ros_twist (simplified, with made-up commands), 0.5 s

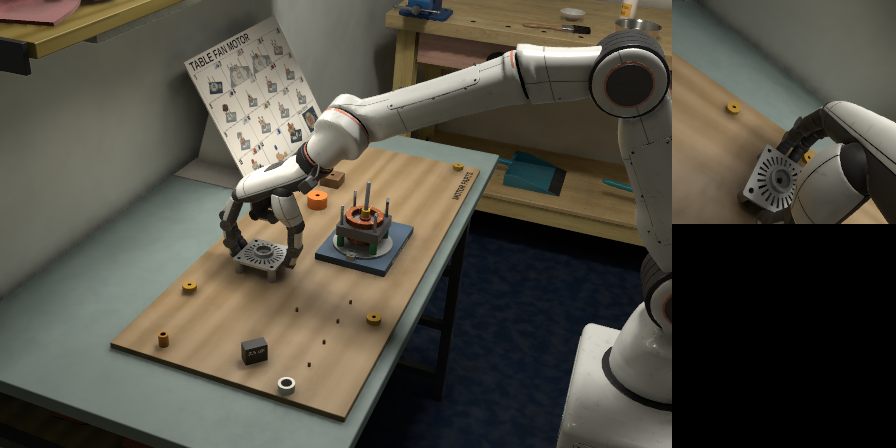R 738 93 47, 1 0 -100, 100 0 1, 79, tips 22 16 177, 33 117 178, 9 116 178, -14 57 94, -30 55 85. Base. Camera 213 1103 766, 31 -81 -50, -92 -38 4

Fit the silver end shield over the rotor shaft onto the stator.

twist: {linear: {x: 0.000, y: 0.000, z: 0.000}, angular: {x: 0.00, y: 0.00, z: 0.00}}
gripper: {position: 0.062}
thumb: {thumb_x: 0.002, thumb_y: 0.032, thumb_z: -0.004}
index: {index_x: -0.002, index_y: -0.013, index_z: -0.002}
middle: {middle_x: 0.000, middle_y: -0.010, middle_z: -0.003}
ring: {ring_x: 0.001, ring_y: 0.000, ring_z: -0.010}
little: {little_x: 0.002, little_y: 0.002, little_z: -0.009}
cmd_vel: {linear: {x: 0.000, y: 0.000}, angular: {z: 0.000}}
